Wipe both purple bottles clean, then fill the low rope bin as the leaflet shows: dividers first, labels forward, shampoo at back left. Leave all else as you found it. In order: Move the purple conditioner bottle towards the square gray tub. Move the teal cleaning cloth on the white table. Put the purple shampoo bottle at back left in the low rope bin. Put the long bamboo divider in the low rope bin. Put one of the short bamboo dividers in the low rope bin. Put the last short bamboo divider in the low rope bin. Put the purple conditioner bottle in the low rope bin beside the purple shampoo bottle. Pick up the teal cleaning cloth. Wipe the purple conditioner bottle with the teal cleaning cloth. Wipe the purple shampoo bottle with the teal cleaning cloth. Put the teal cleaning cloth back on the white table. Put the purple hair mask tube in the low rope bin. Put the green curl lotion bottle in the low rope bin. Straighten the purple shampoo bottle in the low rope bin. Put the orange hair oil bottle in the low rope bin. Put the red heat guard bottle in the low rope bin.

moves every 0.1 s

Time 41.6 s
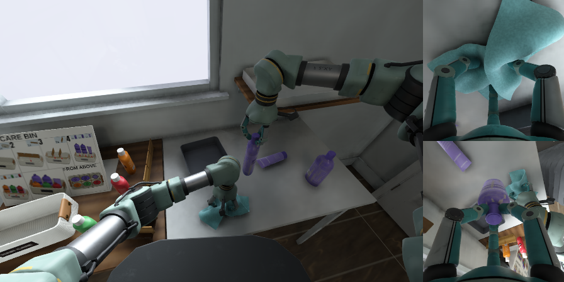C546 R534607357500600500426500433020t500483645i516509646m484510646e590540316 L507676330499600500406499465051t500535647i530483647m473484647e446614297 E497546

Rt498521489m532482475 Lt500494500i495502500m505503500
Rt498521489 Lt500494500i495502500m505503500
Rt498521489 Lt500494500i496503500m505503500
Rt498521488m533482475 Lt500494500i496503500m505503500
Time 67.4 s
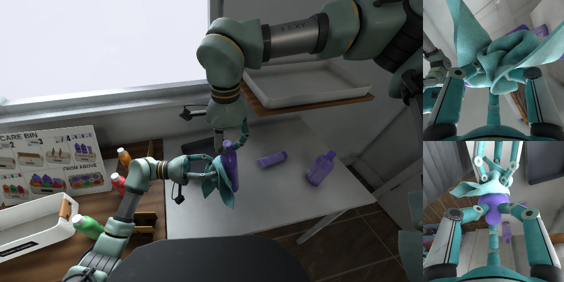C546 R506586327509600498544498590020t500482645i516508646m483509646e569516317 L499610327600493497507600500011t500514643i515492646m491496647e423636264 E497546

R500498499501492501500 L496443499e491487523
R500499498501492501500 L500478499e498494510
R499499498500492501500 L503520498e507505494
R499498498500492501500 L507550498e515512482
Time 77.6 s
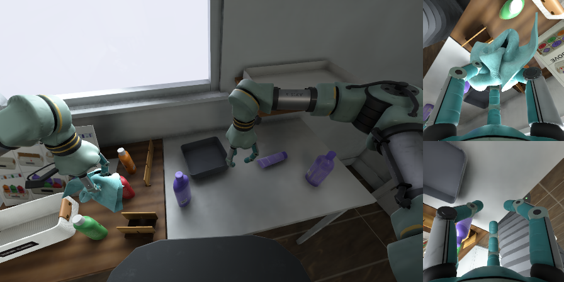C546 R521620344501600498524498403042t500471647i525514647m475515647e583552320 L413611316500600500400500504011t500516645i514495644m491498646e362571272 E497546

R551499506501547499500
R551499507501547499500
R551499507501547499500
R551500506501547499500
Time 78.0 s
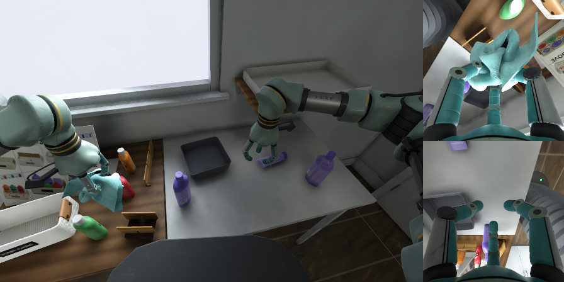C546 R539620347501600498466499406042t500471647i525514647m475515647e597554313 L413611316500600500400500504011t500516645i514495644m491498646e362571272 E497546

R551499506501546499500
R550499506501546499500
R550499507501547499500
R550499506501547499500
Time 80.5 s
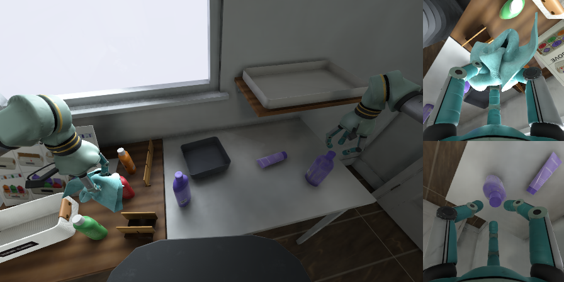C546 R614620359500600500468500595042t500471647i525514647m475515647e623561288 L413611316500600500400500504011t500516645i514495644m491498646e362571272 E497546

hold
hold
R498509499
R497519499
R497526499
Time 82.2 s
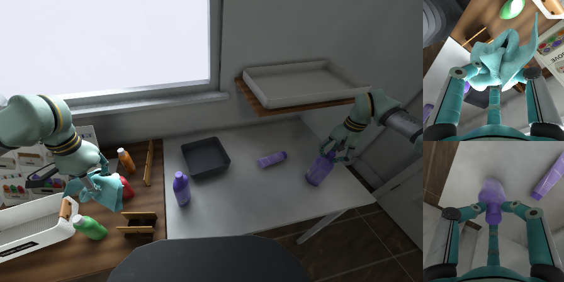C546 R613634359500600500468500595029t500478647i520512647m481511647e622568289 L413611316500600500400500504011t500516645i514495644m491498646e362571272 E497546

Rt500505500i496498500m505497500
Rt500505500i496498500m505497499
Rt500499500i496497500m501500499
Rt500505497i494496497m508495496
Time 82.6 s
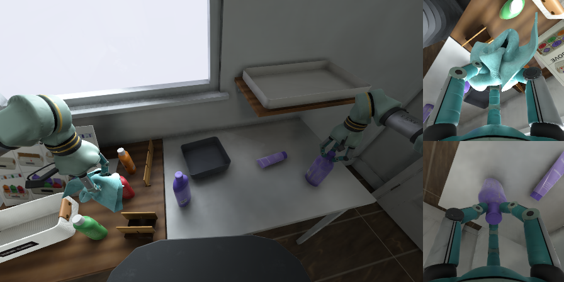C546 R613634359500600500468500595025t500480647i517510647m482511647e622568289 L413611316500600500400500504011t500516645i514495644m491498646e362571272 E497546

Rt500516492i482490489m520488488
Rt500521490i477487485m526485484
Ri478488486
Rt500518491
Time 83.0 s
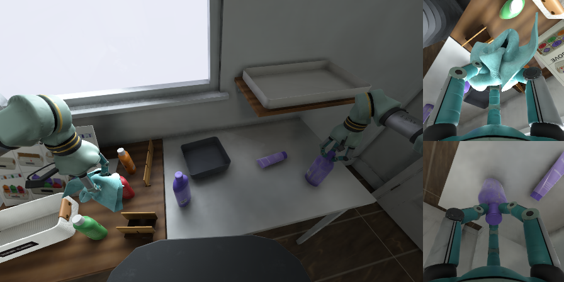C546 R613634359500600500468500595021t500482646i516509646m484510647e622568289 L413611316500600500400500504011t500516645i514495644m491498646e362571272 E497546

R500497499
R499496499501500499500
R499493499
R499490499
R499483499
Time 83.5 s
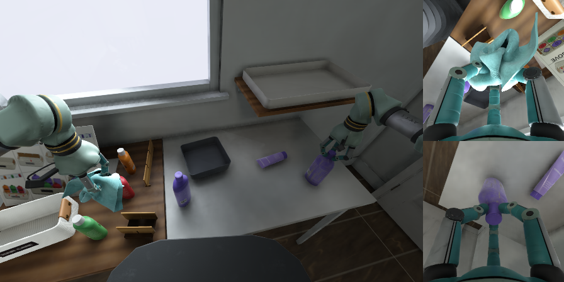C546 R613633359501600501468500595021t500482646i516509646m484510647e622567288 L413611316500600500400500504011t500516645i514495644m491498646e361571272 E497546

R499476499
R499466498t500520489i475487484m527483482
R499462498t500523488i472486481m529481479
R499471498t500525486i470484478m532480476
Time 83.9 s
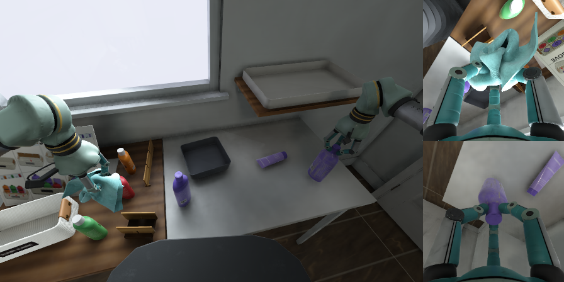C546 R613623359501600501468499595021t500482646i516509646m484510646e623563288 L413611316500600500400500504011t500516645i514495644m491498646e361571272 E497546

hold
hold
hold
hold
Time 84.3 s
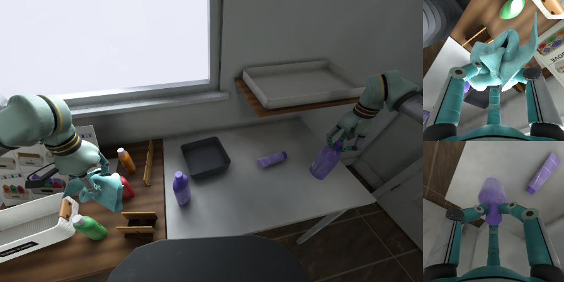C546 R613620359501600501468500595020t500483646i516509646m484510646e623561288 L413611316500600500400500504011t500516645i514495644m491498646e362571272 E497546

hold
hold
hold
hold
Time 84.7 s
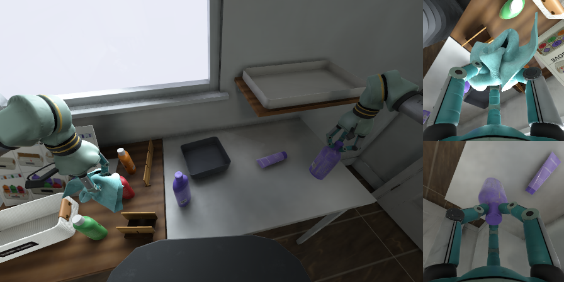C546 R613620359501600501468500595020t500483646i516509646m484510646e623561288 L413611316500600500400500504011t500516645i514495644m491498646e361571272 E497546

R480486493500492500500 L510496500500499492500
R461475487500483500500 L521493503499499484500
R447466483500478500500 L528492504499500478500e505518501
R445465481500477500500 L529492505499500476500e506523500
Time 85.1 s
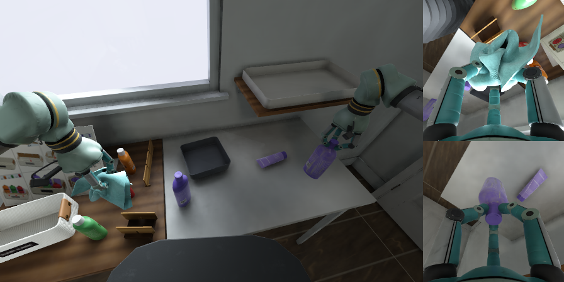C546 R603613356501600501453499588020t500483646i516509646m483510646e624558288 L420609317515599499401515503011t500516645i514495644m491498646e362573271 E497546

R445465482499477500500 L529492505499500476500
R445465482499476501500i470485479m532479476 L530491505499500476500
R445465483499477501500 L531491505500500476500
R445466482499477501500 L531492505500500475500
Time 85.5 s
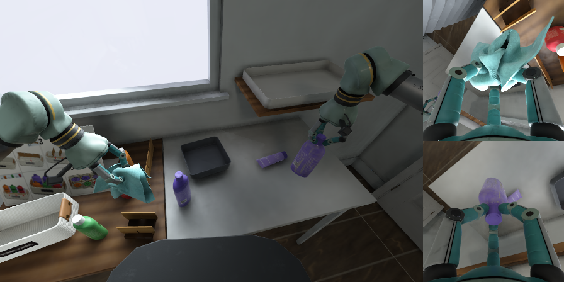C546 R583602350500600501430500571020t500483646i515509646m483509647e622553291 L432606319543590498410543503011t500516644i514494644m491497646e364581271 E497546

R445466482500477500500 L531492505499500475500
R445466482500477500500 L530492504499500476500e515532500
R445465482500477500500 L531492504499499476500
R446465482499477500500 L531493504499499476500
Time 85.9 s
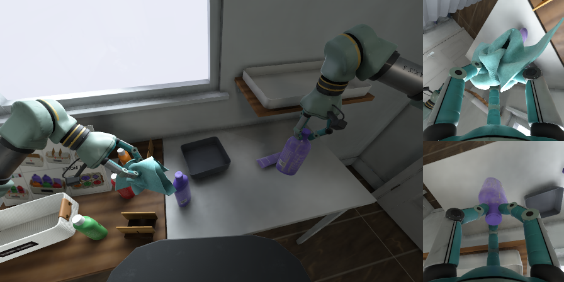C546 R564590344500600501412500548020t500483646i515509646m483509647e615547298 L444603321568573497427568502011t500515644i514494645m491497646e369592270 E497546

R446466482499477500500 L531493505499500476500
R446466482499477501500 L531493505500500476500
R446466482500477501500 L532493505500500476500
R446466482500477501500 L532493505499499475500
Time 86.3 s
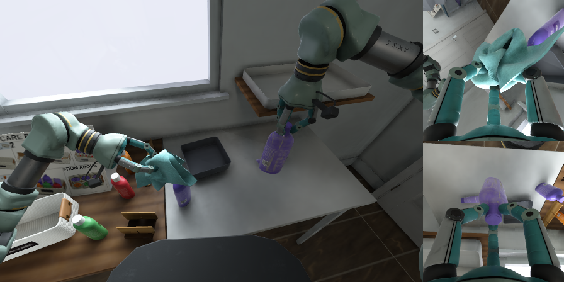C546 R544578338500600500402500521020t500483646i515509645m483509647e604539307 L456600324587550497450587502011t500515644i514493645m491497647e377604270 E497546

R446466482500477500500t499524486m533480475 L533493505499499475500e536540499
R446466482499477500500 L532493505499500476500e540540499
R446466482500477500500 L533493504500500476500
R446465482500477501500 L533492504499500476500i471516478
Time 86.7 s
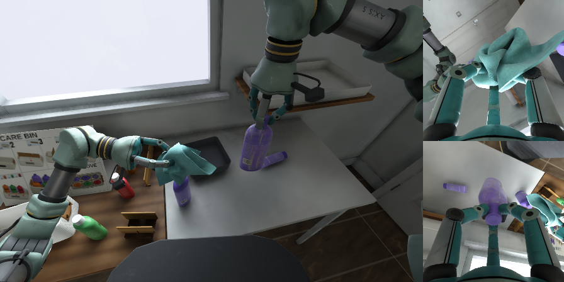C546 R525567332500600500400500492020t500483646i515509646m483509647e589529314 L468597326597522497478598500010t500514643i514493645m491496647e390618269 E497546

R446465482500477501500 L533492504499500476500
R450468483500478501500 L531493504499500477500
R466478487500485500500 L522495503500499484500
R484488493 L512497501500499492500
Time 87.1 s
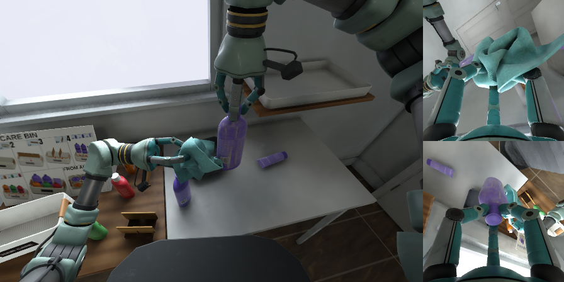C546 R507556327500600500406500467020t500483646i515509645m483509647e573519317 L479595328600495497505600499010t500514643i514492645m491496647e405628268 E497546

R497495497500498501500
hold
hold
R501499499500500500500
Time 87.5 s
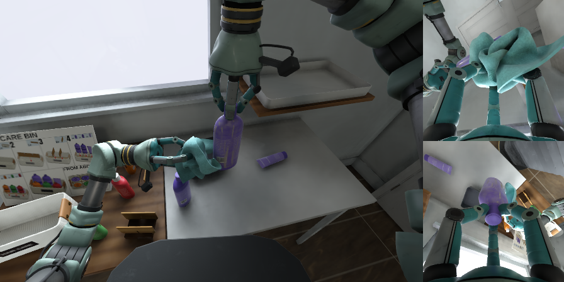C546 R506555326499600500406499465020t500483646i515509645m483509647e572519317 L479594328600493497507600499010t500514643i514492645m491496647e406629267 E497546

hold
R500498498 L499499498
Rt499524486m534481475 L498499498
hold
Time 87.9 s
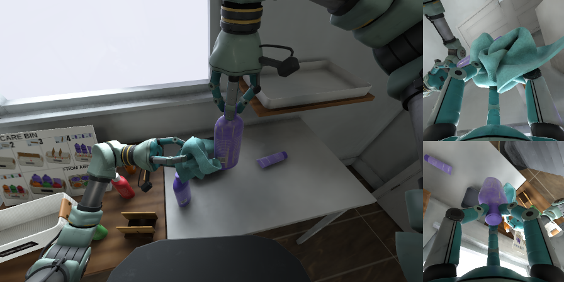C546 R506555326500600500406500465020t500483646i515509646m483509647e572519317 L479595328600493497507600499010t500514643i514492645m491496647e406629267 E497546

hold
hold
hold
R501499499501494500500 L521491497500501499500
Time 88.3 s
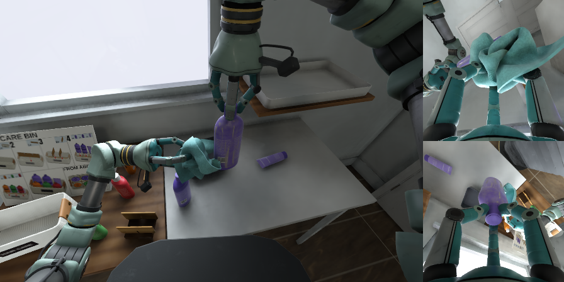C546 R506555326500600500406500465020t500483646i515509646m483510647e572519317 L479595328600493497507600499010t500514643i514492645m491496647e406629267 E497546

R501500499501490500500 L541483496
R502500499501490501500 L550477495
L542473496e528499521
L525462497e515491525
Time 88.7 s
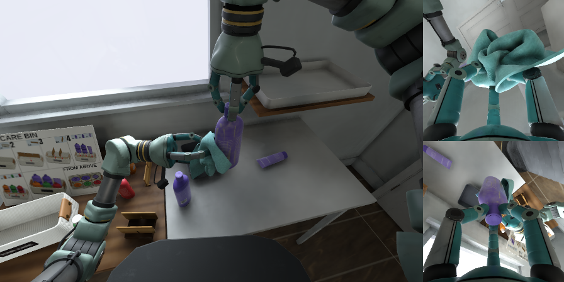C546 R506556327499600501410499456020t500483646i515509646m483510647e573519317 L493588327600493496507600499010t500514643i514492645m491496647e414629272 E497546

R500498498501498500500 L509448498e502481530
R499498498501498500500t499523487m534479473 L501439498e495473535
R498498499501497500500 L500443498e495473533
R498498499500497500500 L501479498e500491513
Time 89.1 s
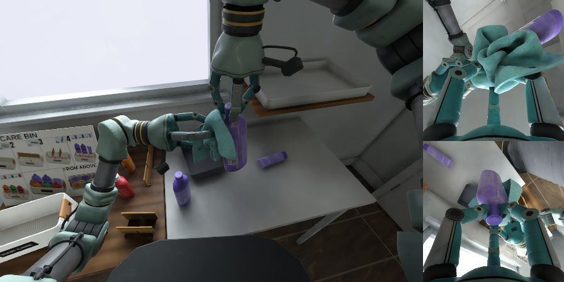C546 R507556326500600501412500453020t500483645i516509646m484511647e573518317 L495569327600493497507600499010t500514643i514493645m491496647e413622283 E497546

R499499499500497501500t500524486i470483478m532480475 L502520498e505511489
L503550498e510525472
R499497498501498501500 L505561498e514527467
R499497498501498501500 L506563498e515524468
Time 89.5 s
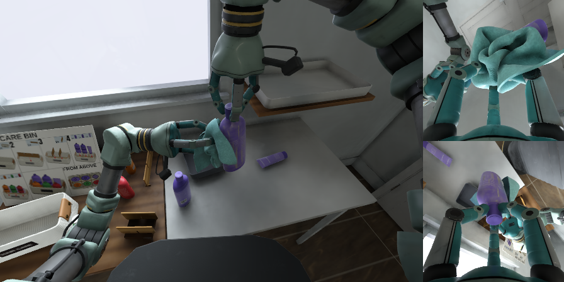C546 R506556326500600501413500451020t500483645i516508646m484511647e573518317 L496581327600492496508600499010t500514643i514492645m491496647e415627277 E497546

R499497499500497501500 L505563498e515521470
R500498499500497501500 L503562498e514518473
R500498499500497501500 L502555498
R500498499500498500500 L502519498
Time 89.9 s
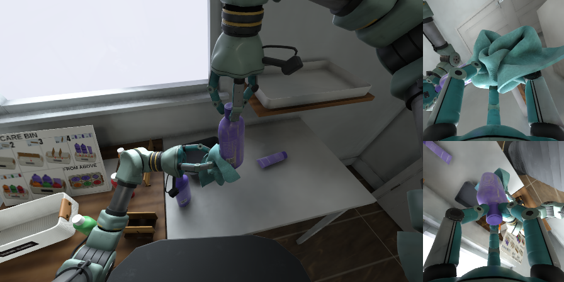C546 R506556327499600501415500447020t500483645i516508646m484511647e573518317 L497603327600492496508600499010t500514643i514492645m491496647e420634266 E497546

R500497499500498500500 L501477498
R500497498500497500500 L499447499
R500498498500497501500 L497438499e489481530
R500498498500497501500 L496436499e490478533
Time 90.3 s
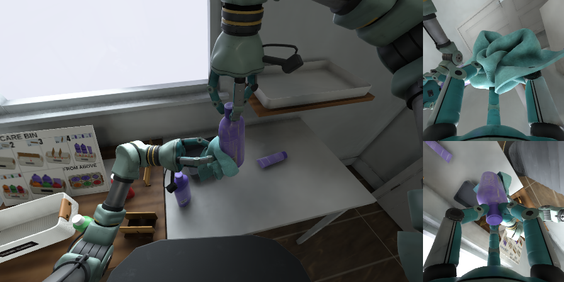C546 R506556327499600501417500444020t500483645i516508646m484511647e573518317 L497591327600493496507600499010t500514643i514492645m491496647e417631272 E497546

L496436498e491475534
R500498499501498500500 L499436498e491472536
R500498499501497500500 L501443498e495473533
R500499498500497501500 L502479498e501491513
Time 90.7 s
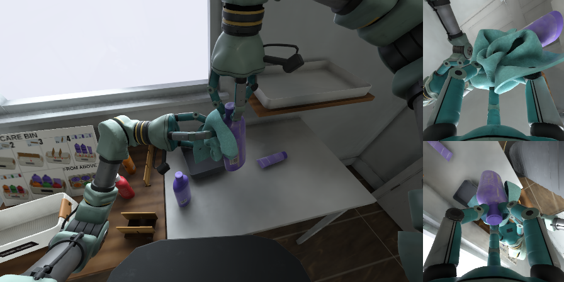C546 R507556327500600501419500442020t500483645i517507646m485511647e573518316 L495569327600493496507600499010t500514643i514493645m491496647e413622283 E497546

R499499498500497501500 L502520498e506511489
R499499498500497501500 L504550498e511525472
L505561498e514527467
R499497498500498501500 L507563498e516525468
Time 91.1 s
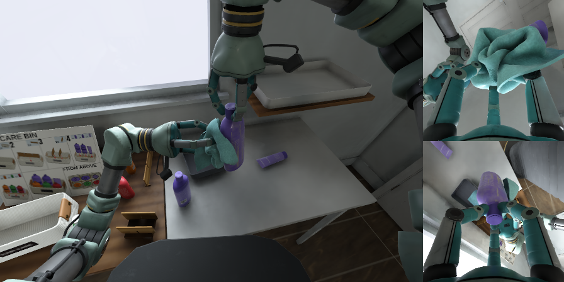C546 R506556327499600501421500439020t500483645i517507646m485512647e573518316 L496581327600492496507600499010t500514643i514492645m491496647e416627277 E497546

R500497498500498501500 L507563498e517522470
R500498499500497501500 L506563498e516518473
R500498499500496500500 L504555498e513514479
R500498499500491500500 L503519498
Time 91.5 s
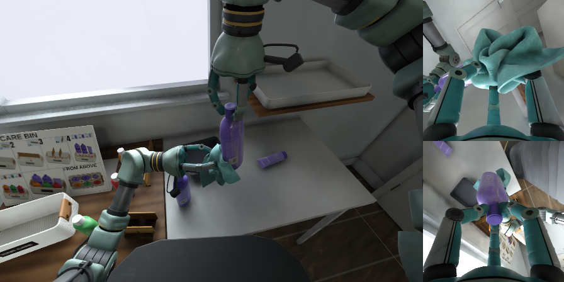C546 R506556327499600501423500436020t500483645i517507646m485512647e573518316 L498603327600492496508600499010t500514643i514492645m491496647e421635266 E497546

R500498499500485500500 L502477498
R500497499501481501500 L501447499
R500498499501479501500 L499438499
R500498499500479501500 L497436499e490478533
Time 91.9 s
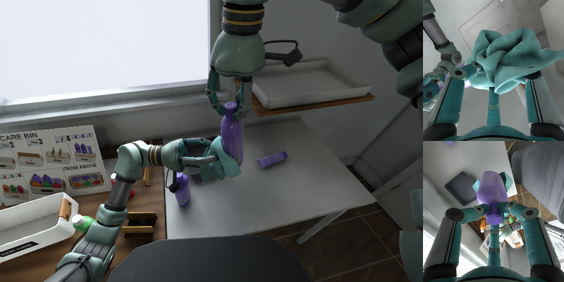C546 R506556327499600501438500422020t500483645i517507646m485511647e573517316 L498591327600493497507600499010t500514643i514492645m491496647e418631272 E497546

R500498499500480500500 L497436498e492475535
R500498499500483500500 L498436498e493472536
R500498498500487501500 L500443498e494473533
R499499498500490501500 L502479498e500490513
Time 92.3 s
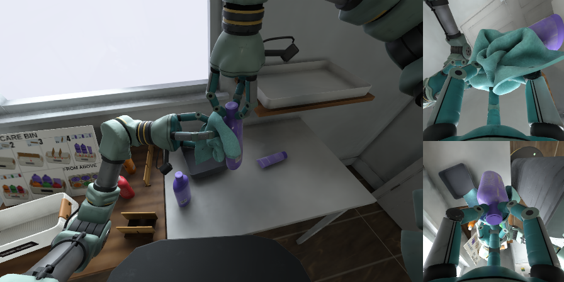C546 R507556327499600500457500410020t500483645i517507646m486511647e574515315 L497569327600493497507600499010t500514643i514493645m491496647e415622284 E497546

R499499498500491501500 L504520498e507511489
R499499498500491501500 L506550498e514525472
R499497497500491501500 L508561498e517528467
R499497498500491501500 L509563498e518525468
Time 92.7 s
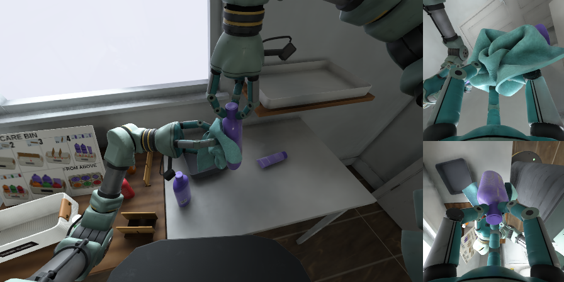C546 R506556327499600500467499406020t500483645i517507646m485511647e574515315 L498581327600492496508600499010t500514643i514492645m491496647e417628277 E497546

R499497498501491500500 L509564498e517522470
R499498499500491500500 L508563498e516518473
R499498498500491501500 L505559499e514514477
R500498498500494501500 L503540498
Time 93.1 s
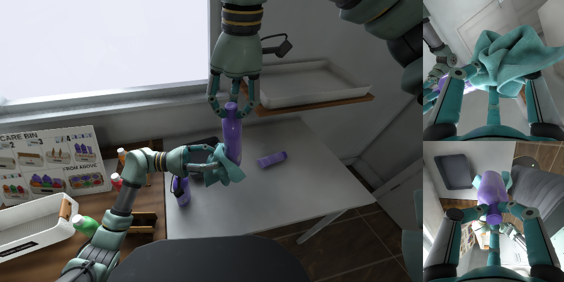C546 R506556327499600500478500402020t500483645i517507646m485511647e573515315 L501603327600492496508600499010t500514643i514492645m491496647e423635266 E497546

L501519498
hold
L500500499
L500499499
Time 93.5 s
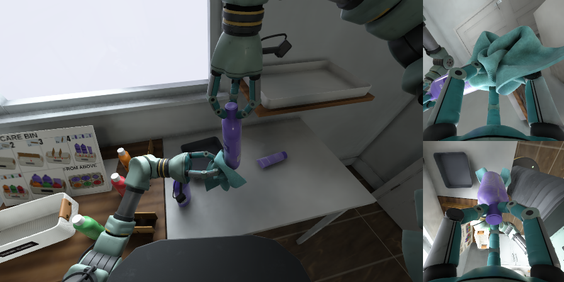C546 R506556327499600500481500402020t500483645i517507646m485511647e574515315 L501609327600492496508600499010t500514643i514492645m491496647e424636264 E497546

hold
hold
hold
L500498499
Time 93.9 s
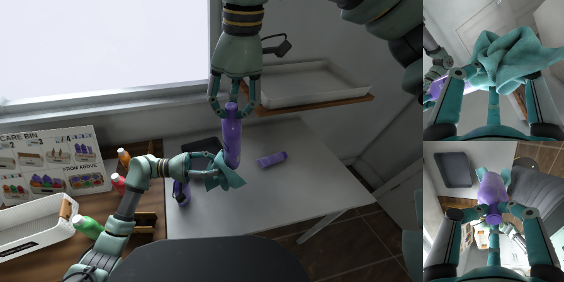C546 R506556327499600500481500402020t500483645i517507646m485511647e574515315 L501609327600493496507600499010t500514643i514492645m491496647e424636264 E497546

R500499498
hold
hold
hold
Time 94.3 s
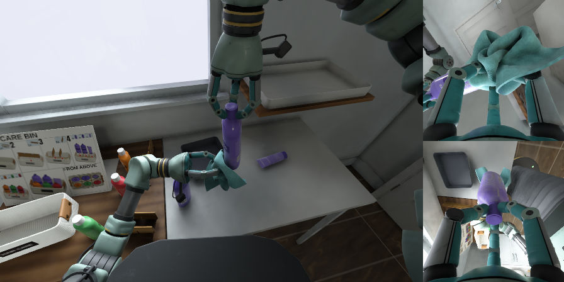C546 R506556327499600500481500402020t500483645i517507646m485511647e574515315 L501609327600493496507600499010t500514643i514492645m491496647e424636264 E497546

R500498499497508506500 L501476499
R501498499494514511500 L501455499
R501498499495510511500 L499439499
R501498499497501506500 L497444499e491484528
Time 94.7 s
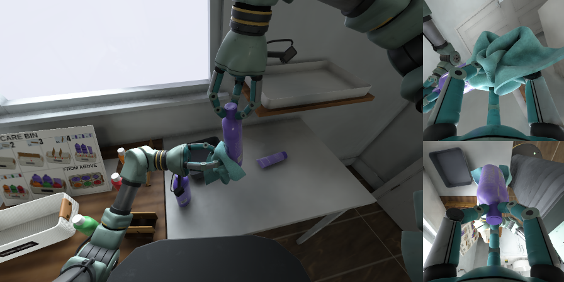C546 R506556327490599496470493405020t500483645i517507645m485511648e578520316 L501597327600493497507600499010t500514643i514493645m491496647e421633270 E497546

Rm533479473 L500479498
L503520498
R498498497500502501500 L505550498
R498498497500506501500 L504554498
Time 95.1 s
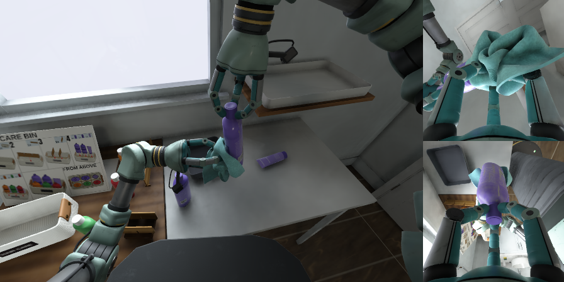C546 R506556327489599495472492404020t500483645i516507645m484511648e578520316 L501597327600493496507600499010t500514643i514492645m491496647e421633269 E497546

R499498498500507502500 L502520498
Ri471484479 L500479498e499494510
R500498499500499501500 L497449499e493486524
R500498499500495501500 L495439499e490481530
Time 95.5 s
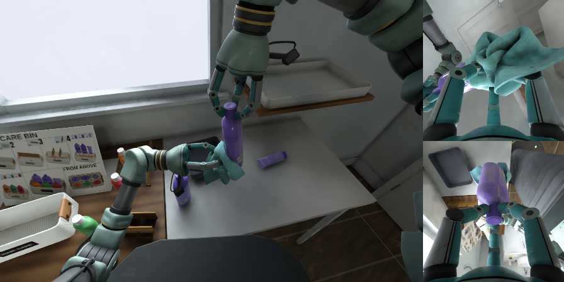C546 R506556327488599496466492406020t500483645i517507645m484512648e578520316 L501596327600493496507600499010t500514643i514493645m491496647e421633270 E497546

R499498499500492501500 L493437499e488478533
R499498498500490501500 L493436499e488475535
R499499498500490501500 L495436499e489471537
R499499497500490501500 L498442498e492472534
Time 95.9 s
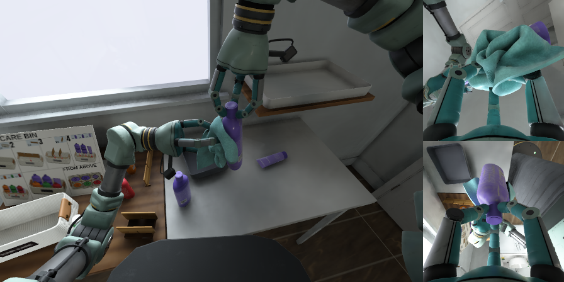C546 R506556327489599495476493403020t500483645i518507645m485512648e578519315 L498574327600493496507600499010t500514643i514493645m491496647e416624281 E497546

R499499498499490501500 L501478498e499490513
R498499498499490501500i468486479m530479474 L504519499e508511489
R498499498500490501500 L507550499e514525472
R498498498500490501500 L509561498e517528467
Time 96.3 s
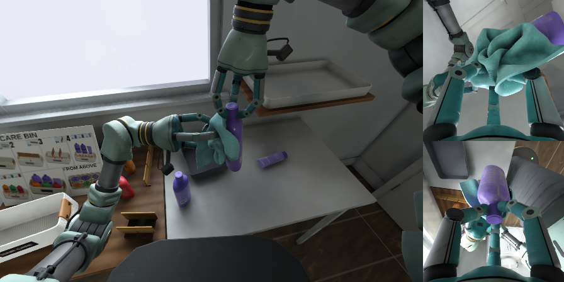C546 R506556327489599493488492401020t500483645i518506645m487512647e577519315 L498575327600492496507600499010t500513643i514492645m491496647e416625280 E497546

R498497498500490501500 L510563498e518525468
R498497498500490501500 L510563498e518522470
R499497498500491501500 L507564498e516518473
R499498498500491501500 L504557498e513514478
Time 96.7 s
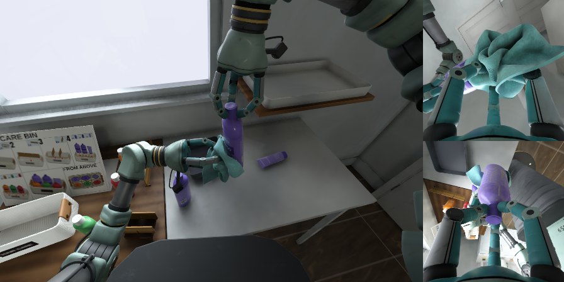C546 R506556327490599492499492400020t500483645i518506645m486512648e577518315 L501597327600492496508600499010t500514643i514492645m491496647e422633269 E497546

R499498498500490501500 L501521498
R499498498500490501500 L499478499
R500498499500490501500 L495447499
R500498499500491501500 L493438499
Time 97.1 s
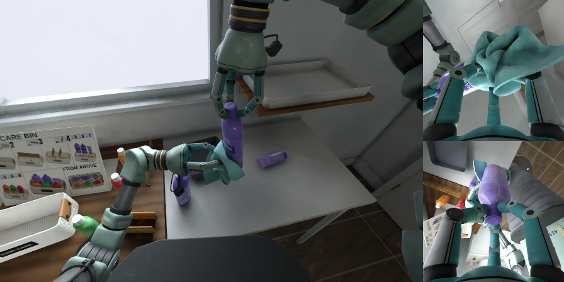C546 R506556327491599491511492401020t500483645i518507645m486512648e576518315 L500596327600492496508600499010t500514643i514493645m491496647e421633270 E497546

R499498499500491501500 L491437499e486477532
R499498498500491501500 L492437499e488475534
R499498498500491501500 L494436499e491472536
R500499498500490501500 L497443498e493473533
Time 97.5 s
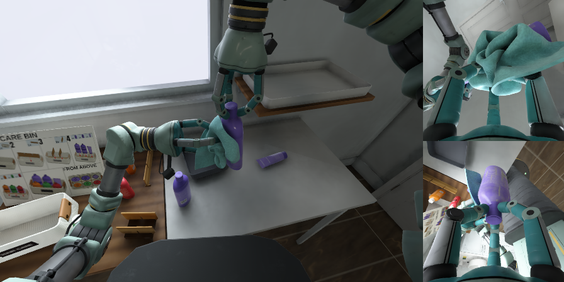C546 R506556327492599490522492403020t500483645i518507645m486512648e576517315 L497574327600493497507600499010t500514643i514493645m491496647e415624281 E497546

R499499498499486501500 L499479498e499490512
R499499498499482501500 L500520498e505510488
R498499497500480501500 L502550499e510524472
R498497497500479501500 L503560499m532518472e513527467
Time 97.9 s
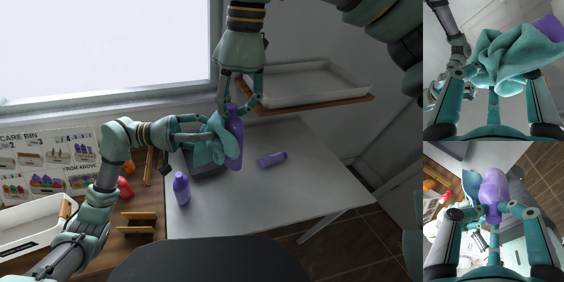C546 R506556327494599488541492409020t500483645i517507645m486512648e575516315 L497575327600493496507600499010t500514643i514492645m491496647e415625280 E497546

R498497498500479500500 L504563499e515525468
R499497498500479500500 L504563498e514521470
R500498498500479501500 L502563498e512518473
R500498498500479501500 L500555498e510513479
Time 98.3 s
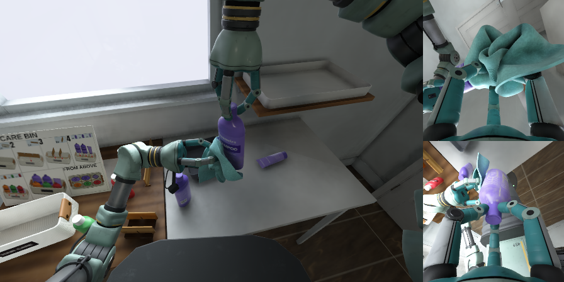C546 R506556327497599487563492423020t500483646i517507645m485511648e573514315 L498598327600492496508600499010t500514643i514493645m491496647e420633268 E497546

R500498499500479501500 L498519499
R499498499500479500500 L498477499
R499498498500479500500 L497447499
R499498498500479500500 L495438499
